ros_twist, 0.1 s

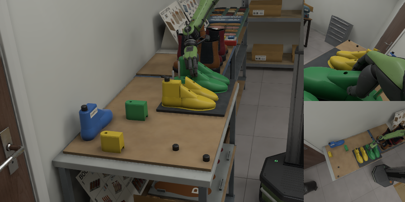R 376 -536 103, 21 20 -96, 96 14 24, 34, tips 14 22 124, 23 71 125, 6 71 125, -10 43 56. Base. Camera 2016 42 746, -82 -41 -41, -42 90 -7

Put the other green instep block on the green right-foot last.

twist: {linear: {x: 0.017, y: 0.000, z: 0.000}, angular: {x: -0.02, y: -0.04, z: -0.04}}
gripper: {position: 0.019}
thumb: {thumb_x: 0.000, thumb_y: 0.000, thumb_z: 0.000}
index: {index_x: 0.000, index_y: 0.000, index_z: 0.000}
middle: {middle_x: 0.000, middle_y: 0.000, middle_z: 0.000}
ring: {ring_x: 0.000, ring_y: 0.000, ring_z: 0.000}
cmd_vel: {linear: {x: 0.000, y: 0.000}, angular: {z: 0.00}}
